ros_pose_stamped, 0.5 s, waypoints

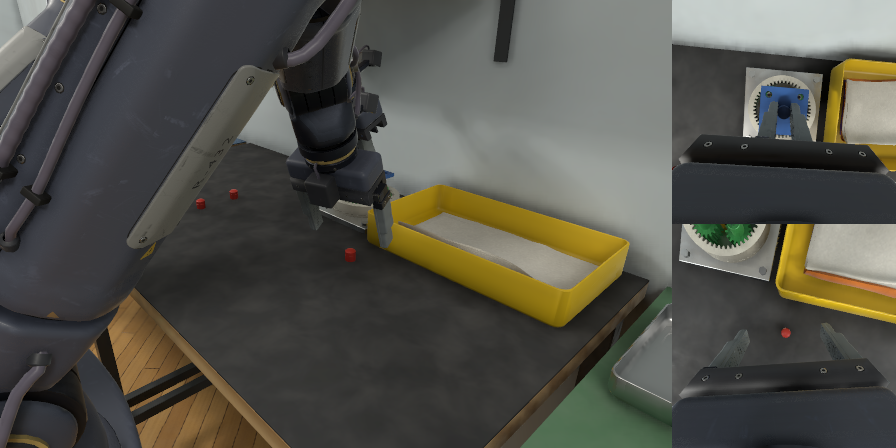R 491 -106 870, 36 10 -93, 25 -97 -1, 98. L 642 -1 904, 42 -3 -91, -6 -100 1, 16. Base. Camera 60 -515 1144, 64 65 -41, 71 -71 -1
right_pose: {position: {x: 0.4914, y: -0.1059, z: 0.8695}, orientation: {x: -0.974, y: -0.123, z: -0.187, w: 0.026}}
right_gripper: {position: 0.0981}
left_pose: {position: {x: 0.6421, y: -0.0007, z: 0.9036}, orientation: {x: 0.976, y: -0.027, z: 0.214, w: 0.009}}
left_gripper: {position: 0.0162}
base: {forward: 0.0000, left: 0.0000, turn_left: 0.000}

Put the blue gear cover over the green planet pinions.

right_pose: {position: {x: 0.4918, y: -0.1054, z: 0.8694}, orientation: {x: -0.974, y: -0.121, z: -0.187, w: 0.026}}
left_pose: {position: {x: 0.6421, y: -0.0007, z: 0.8956}, orientation: {x: 0.977, y: -0.027, z: 0.213, w: 0.007}}
left_gripper: {position: 0.0000}
base: {forward: 0.0003, left: -0.0003, turn_left: 0.000}
